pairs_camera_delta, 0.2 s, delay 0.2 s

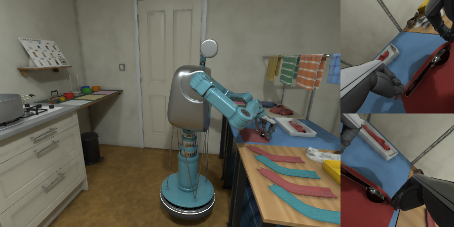R 648 133 1239, 0 96 29, 98 6 -20, 0, tips 14 40 125, 18 50 125, 4 48 125. L 675 80 1419, 0 96 29, -98 -6 19, 0, tips 11 -39 125, 20 -44 123, 3 -48 126. Base. Camera 1322, 0 -96 -29

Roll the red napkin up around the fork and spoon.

R: position x=-14 y=+10 z=+6 rotation rx=+0.0 ry=-0.1 rz=+0.0 thumb thumb_x=+3 thumb_y=+21 thumb_z=-8 index index_x=+2 index_y=-13 index_z=-6 middle middle_x=+1 middle_y=-7 middle_z=-4 | L: position x=-14 y=+14 z=+7 rotation rx=+0.0 ry=+0.0 rz=+0.1 grip=+1 thumb thumb_x=+6 thumb_y=-21 thumb_z=-8 index index_x=-1 index_y=+9 index_z=-4 middle middle_x=+2 middle_y=+8 middle_z=-4 | base forward=+0 left=+0 turn_left=+0.0
